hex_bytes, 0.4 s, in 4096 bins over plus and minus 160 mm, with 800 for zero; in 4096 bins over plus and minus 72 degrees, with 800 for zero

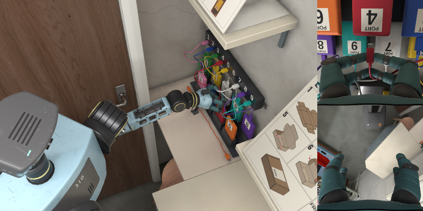R -128 675 121, 0 100 0, 49 0 87, 112, tips 19 -66 131, 19 66 131, -19 66 131, -19 -66 131. L 210 1042 812, 91 30 29, -31 2 95, 6, tips 19 11 107, 19 -11 108, -19 -5 107, -19 5 107. Base. Camera 1240, -5 80 60, 100 6 0

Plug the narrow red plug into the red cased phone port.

7FD80B80080080080000080080080080080080080080080080080080082880685B7FE800804FFF800800800800800800800800800800800800800800800
